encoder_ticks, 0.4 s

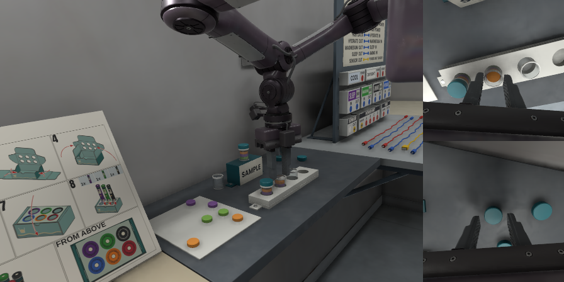R joints 89 35 -117 77 -63 5 117, 543 -237 38, 0 0 -100, 28 -96 0, 42. L joints 87 10 -110 96 -70 -5 157, 394 -10 56, 0 1 -100, -32 -95 0, 31. Torso joints 783. Base. Camera -10 601 324, 71 -67 -23, -70 -71 -9
3061,2445,720,2919,1331,2108,3379,42,3037,2157,796,3144,1251,1987,3839,31,783,0,0,2048

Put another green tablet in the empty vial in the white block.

3061,2444,720,2919,1330,2107,3380,42,3070,2228,817,3207,1225,2003,3830,31,783,0,0,2048
